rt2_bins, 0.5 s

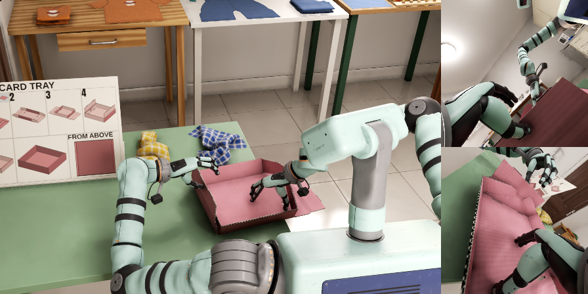R 525 56 13, 1 2 -100, 51 86 2, 81, tips 12 -7 103, 18 89 104, 3 91 105. L 531 233 113, 13 -69 -71, -13 70 -70, 45, tips 12 -11 104, 18 -68 105, 3 -68 105. Base. Camera -542 397 972, 81 -15 -57, -16 -99 3

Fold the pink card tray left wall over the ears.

0 128 128 128 128 128 128 0 129 128 128 128 128 128 128 128 128 132 109 125 140 129 128 121 128 128 128 128 128 128 128 128 128 128 128 128
